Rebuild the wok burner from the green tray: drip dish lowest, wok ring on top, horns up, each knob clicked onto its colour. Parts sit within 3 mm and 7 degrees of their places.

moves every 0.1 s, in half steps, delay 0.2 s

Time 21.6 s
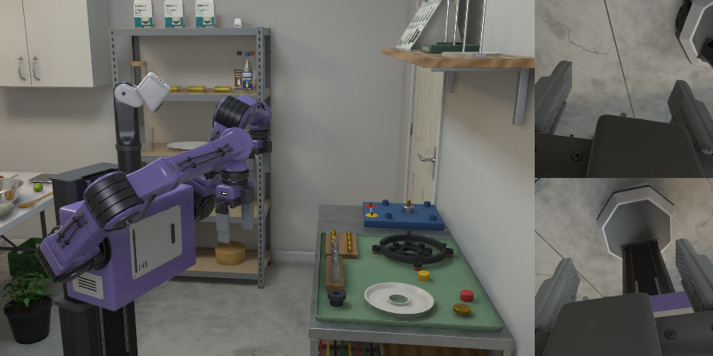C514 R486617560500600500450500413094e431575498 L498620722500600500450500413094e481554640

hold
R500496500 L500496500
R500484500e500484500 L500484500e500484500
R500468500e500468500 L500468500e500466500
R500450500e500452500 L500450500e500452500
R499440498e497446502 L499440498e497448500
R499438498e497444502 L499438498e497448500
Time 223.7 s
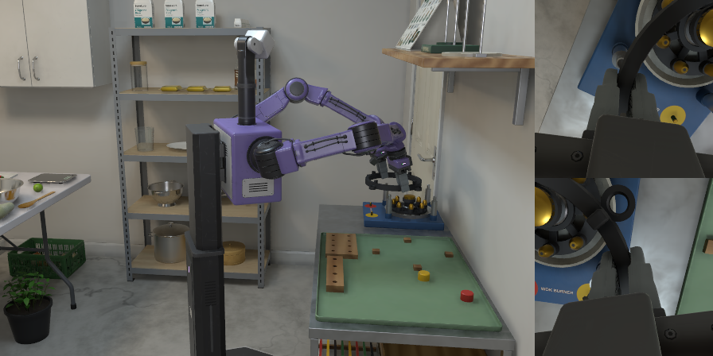C514 R633638733526596504517499401014e579574657 L624638782525597504517500401014e534551789

hold
hold
R508494504500500500500 L508494504
R523494506 L523494506
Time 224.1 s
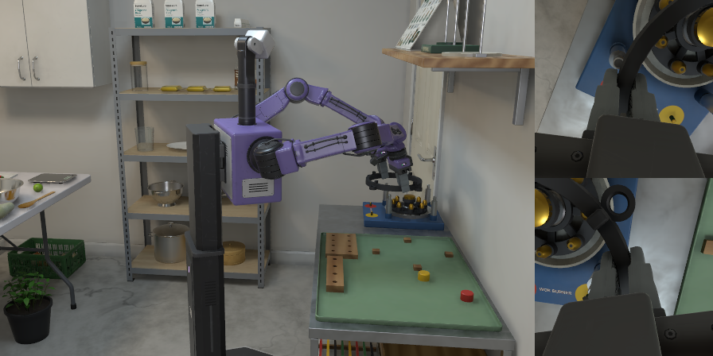C514 R633638732526596504517499401014e579574657 L624638781525597504517500401014e534551789

R547494511 L547494511
R562494515 L563494517
R564494518 L567494519
R556494517 L558494516
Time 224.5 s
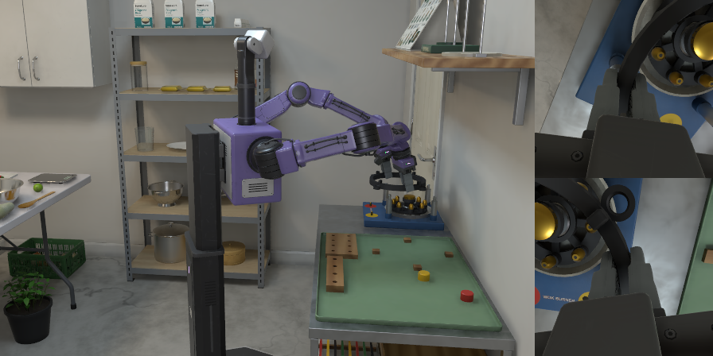C514 R639638734526596504517499401014e579575660 L630638783525597504517500401014e536555789

R540492511 L540492511500500497500
R523492506 L523492506
R510492500502500499500 L511492502
L503492500
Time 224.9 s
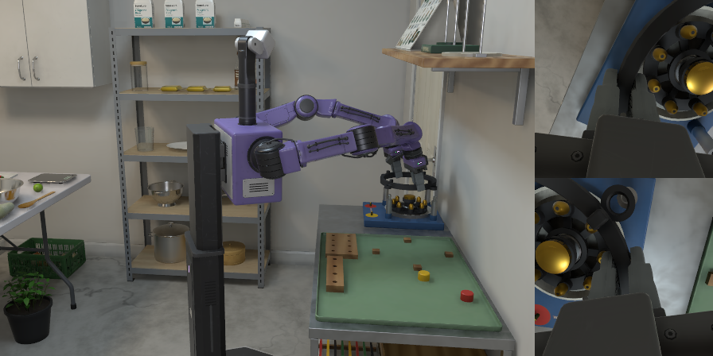C514 R648639736526596504517499401014e579578670 L640639786525597504517499401014e543568788

hold
hold
R493500493501502502500 L501502494500504500500
R492510489500504503500 L502512489498506501500
R492518489501504504500 L502520489
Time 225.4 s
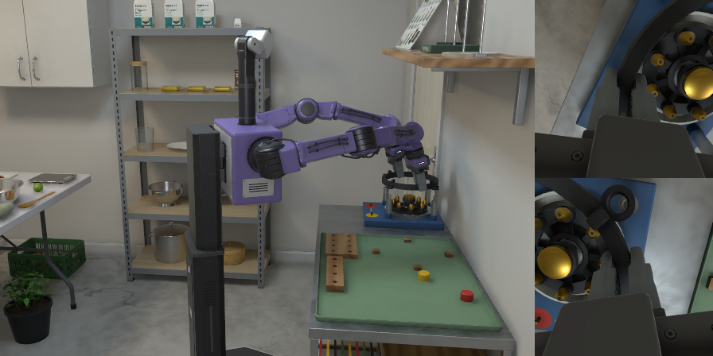C514 R650639737527596504517500401014e579579672 L641639786525597504517500401014e544571787

R495520493 L501522494
R496516498 L499518498
R496512501 L497514500
R494512499 L496512501
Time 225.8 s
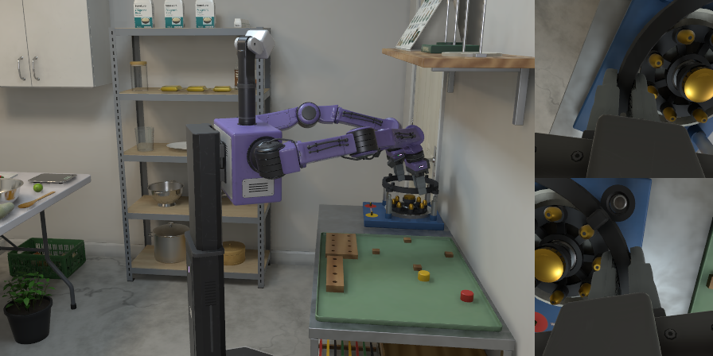C514 R650642735525597503514499401014e580581671 L642642785524597503514499401014e545575786

R494512499 L497512500
R496514498 L497514500
R496514498 L497514500
R494510499 L497510500
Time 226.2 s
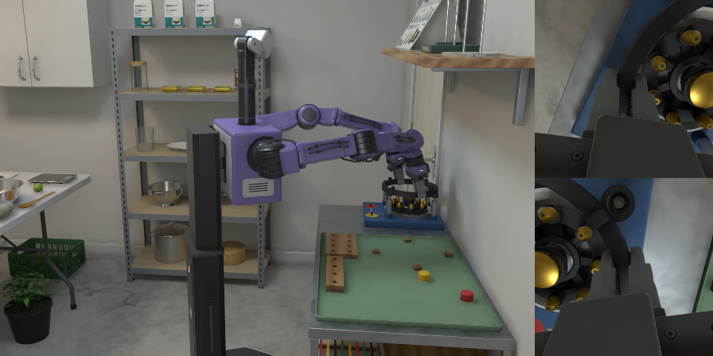C514 R650646735525597503514499401014e580582671 L642646785524597503515499401014e546577786

R494506499 L497506500
hold
hold
hold
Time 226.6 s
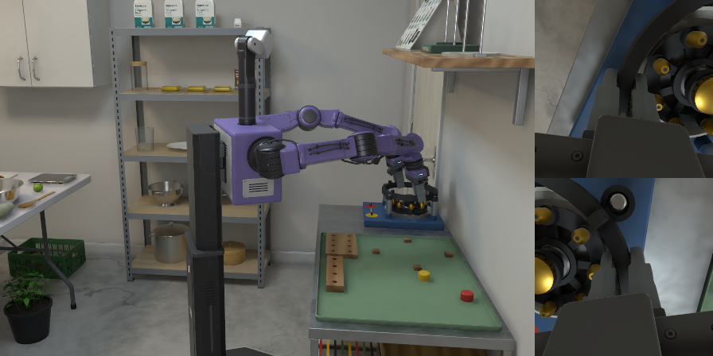C514 R650649735525597503514500401014e580584671 L642649785524597503514499401014e546578786

hold
R497500500498500501513 L497500500500500503513
hold
hold
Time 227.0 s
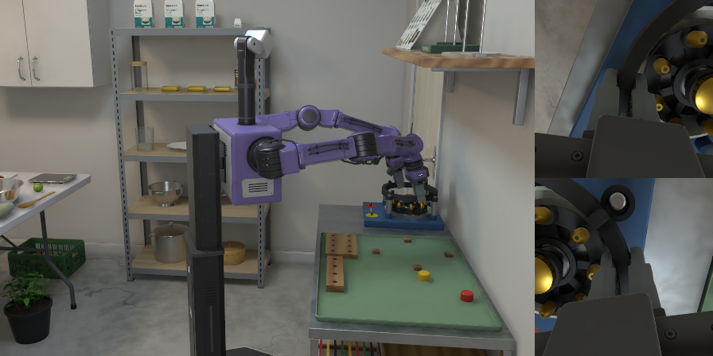C514 R649649735525597503514500401014e580584671 L642649785525597503514500401014e546578786

hold
R500496500 L502496499
R500484500 L500486500
R500470500 L500474500
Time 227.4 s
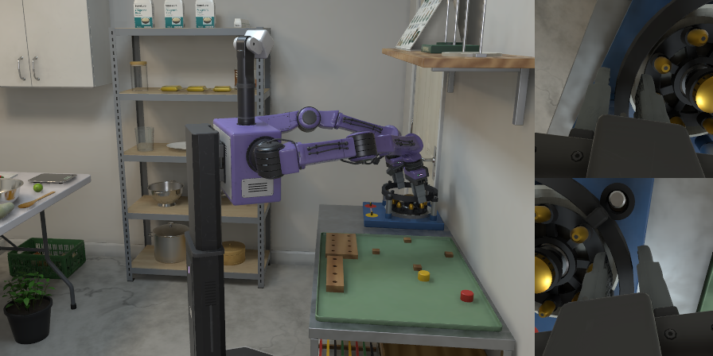C514 R649649735525597503514499401027e580584672 L642649785523597503514500401027e546579786

R497460500 L500462500
R497458485500502500500 L491454504
R498458460502506499500 L478448513500500503500
R496466425502512499523 L455448529499500506500
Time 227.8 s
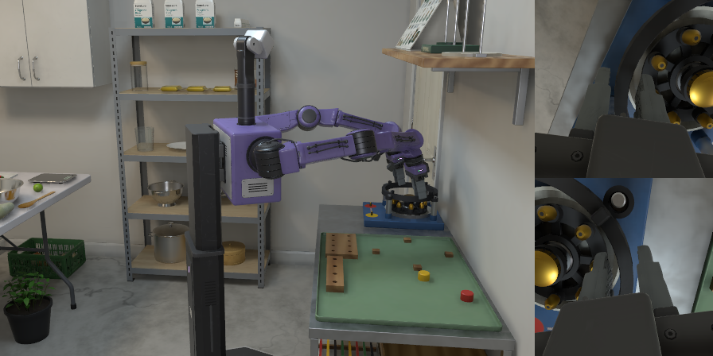C514 R649644735525597503514499401027e580582672 L642645785524597503514500401027e546578786

R494476394502516499500 L429456545499500508500
R492490374499520498500 L408462557499500508500
R494502365499522498500 L398468564498500511500
R494508365499524498500 L395472566499500513500
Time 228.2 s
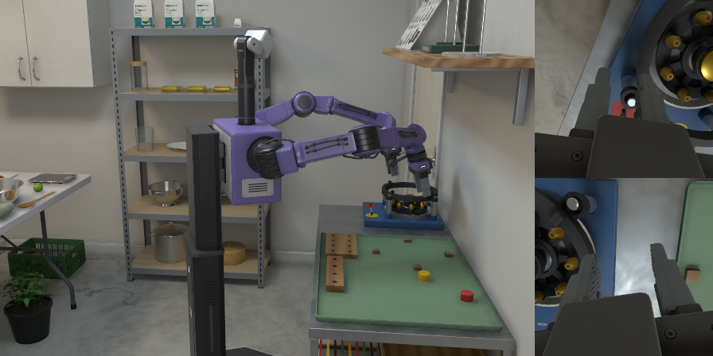C514 R649639721526596502507500400050e580577660 L633636791521598503515500401027e541565791

R494512365499524498500 L395476566498500514500e433438557
R494514365500526500500 L395480566498500514500e431446558
R494514363499526498500 L393484567498500514500e431454555
R492514364499528498500 L393488570500500514500e431460548
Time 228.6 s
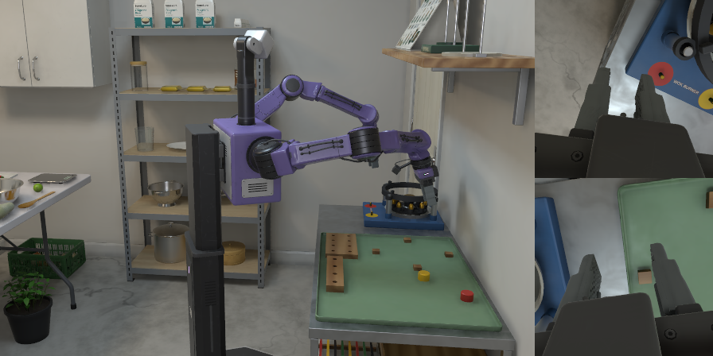C514 R647640697528596498492500400050e576575640 L615631802514599502515499401027e530549800

R492516364499528498500 L393492570500500514500
R494518365499530498500e456520423 L396496568499500513500
R494520365499530498500 L399500566498500511500
R494520365498530497500 L409504559498500511500
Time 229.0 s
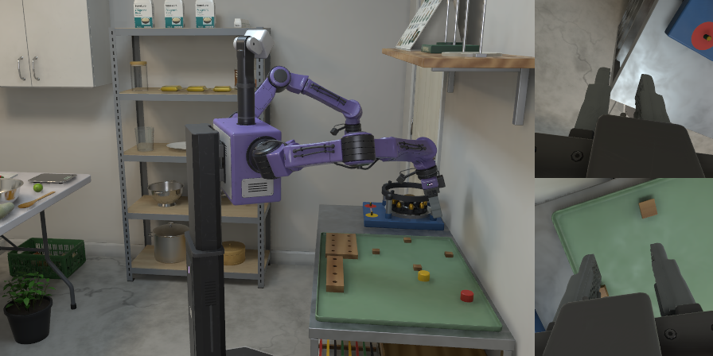C514 R646643672528596493475500403050e569576623 L596629815507600501515500401027e517542810

R494522365498530497500 L422506550
R492524366499528498500 L442508539500500507500
R494526365499528498500 L461506528
R494530365499528498500 L477504516
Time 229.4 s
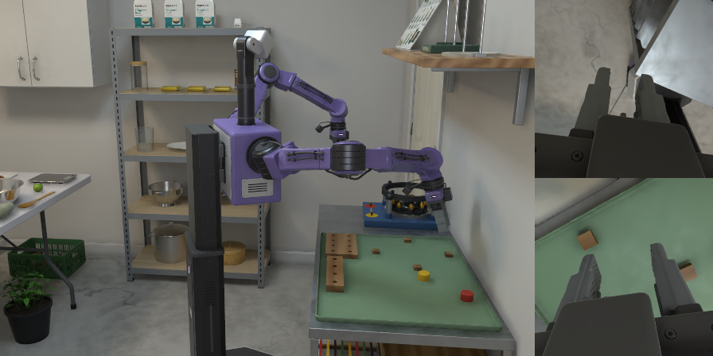C514 R645647648528595487458500409050e561580611 L580629825502600500514500401027e505538817

R494532365498528497500
R493534368498526497500
R491534369496524498500
R493536371497524500500
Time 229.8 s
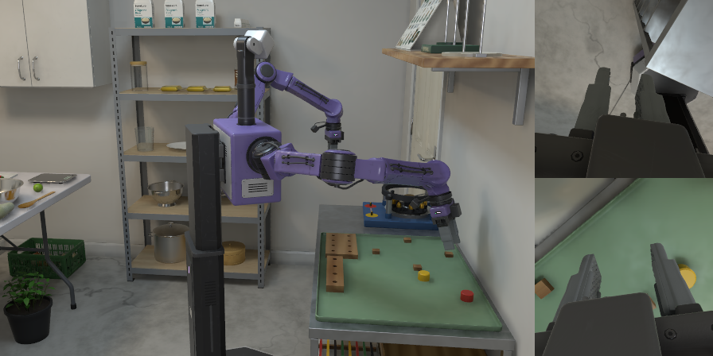C514 R643652624527595482443500418050e553584603 L576630827500600500514500401027e502538818

R494538373499522498500
R499536384499518498500
R503532400499514498500
R506522425497510500500
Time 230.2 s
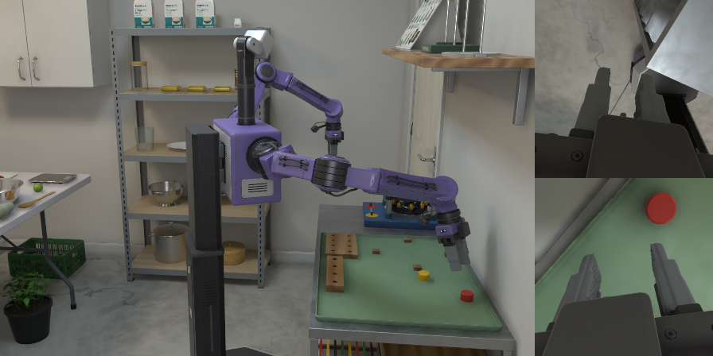C514 R642659600524594477432500427050e548588599 L576630827500600500514500401027e502538818

R504516451497506500500
R502508472499504498500
hold
hold
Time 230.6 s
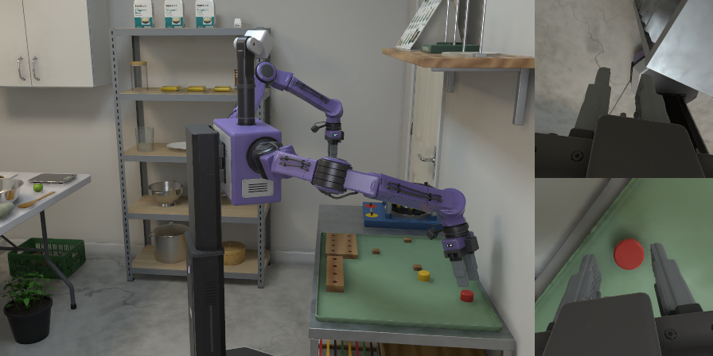C514 R643663587523594475428500431050e549589599 L577630827500600500514500401027e502538818

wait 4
R501500502
hold
hold
hold
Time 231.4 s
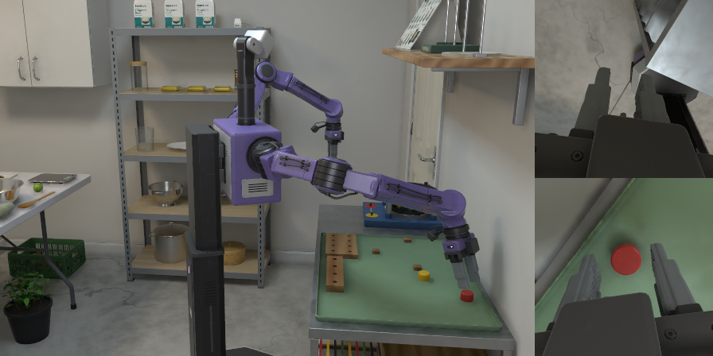C514 R643663587524594475427500432050e549589599 L576630827500600500514500401027e502538818

R502516499
R502534499
R500540497498500501500
R500534497
R500526500
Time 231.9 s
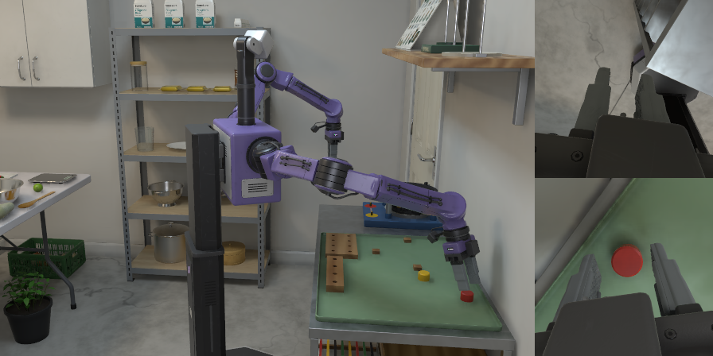C514 R643666587524594475427500432050e550590600 L576630827500600500514500401027e502538818

R500522500
hold
R500506500
hold
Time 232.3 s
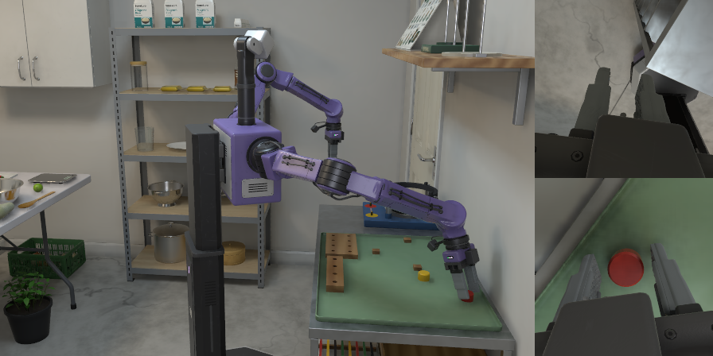C514 R643671586523594474427499432050e552591601 L577630827500600500514500401027e502538818

R500502500500500500460
R500500500500500500460
R500500500500500500460
R498500501500500500490
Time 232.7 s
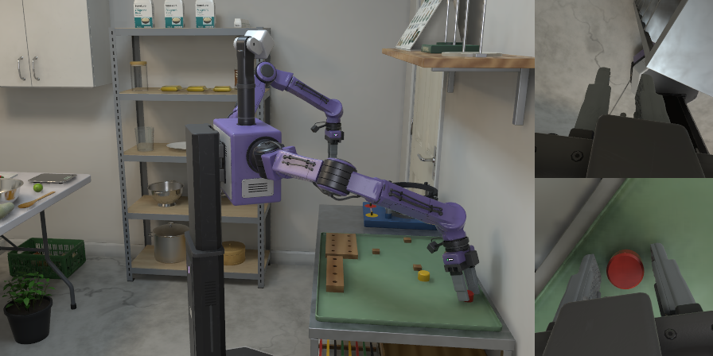C514 R643672586523594475427500432049e552591602 L577630827500600500514500401027e502538818

R498500501500500500490
R500498500500500500490
hold
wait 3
R498500501
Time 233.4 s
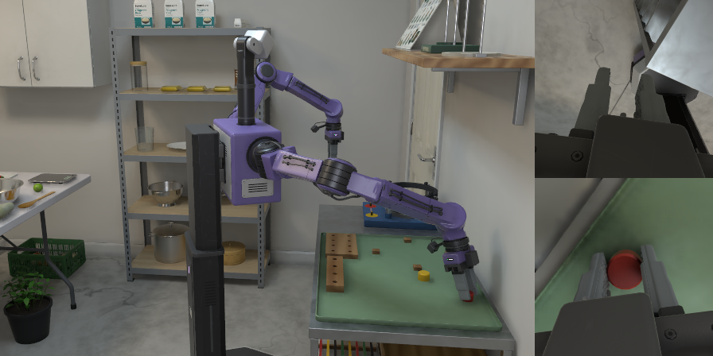C514 R643672586523594475427500432033e552591602 L576630827500600500515500401027e502538818

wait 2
R500500500
hold
R500498500
R500486500
R499472506
R497462527500496500500
R490462556500494500500
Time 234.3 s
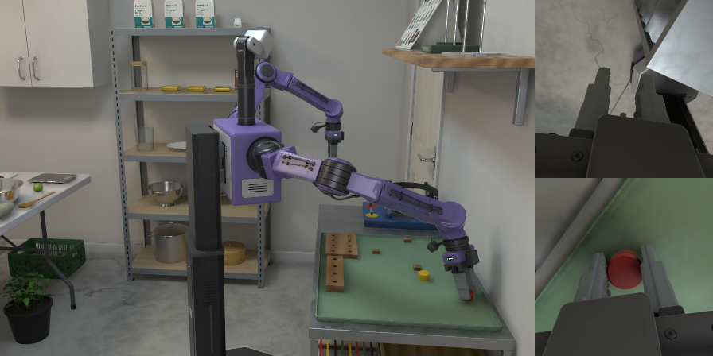C514 R643671586523594474427499432033e552591601 L577630827500600500514500401027e502538818

R486464588500490500500
R482468613500488500500e486496490
R479470627501484502500e491498494
R478470633501484502500
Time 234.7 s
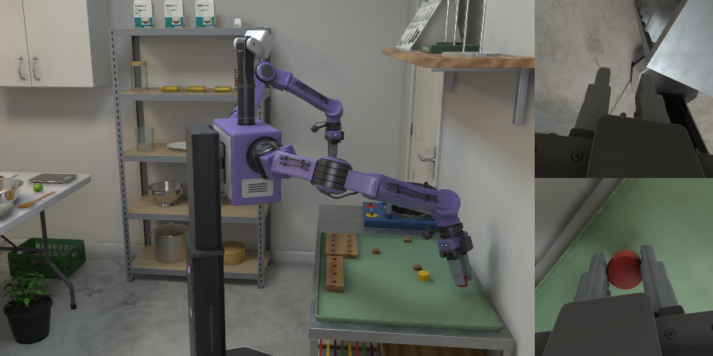C514 R641665597525594475430500429033e549589599 L576630827500600500515500401027e502538818

R478470633501484502500
R481472633500482500500
R481472633500480500500
R478472633501480502500
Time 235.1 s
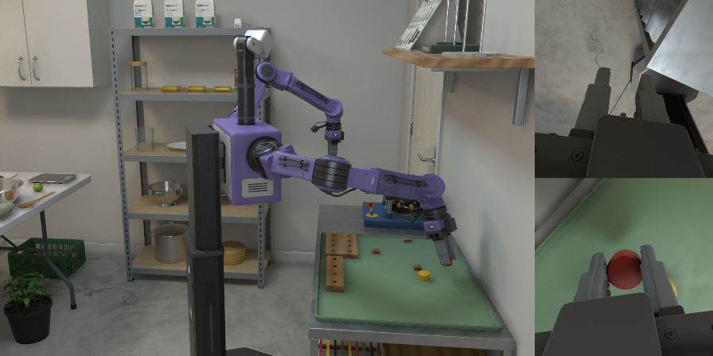C514 R638659621526594478437499422033e548588599 L576630827500600500514500401027e502538818

R478470633501480502500
R478472633503480500500
R478472633502478499500
R478472633500478500500e540478543
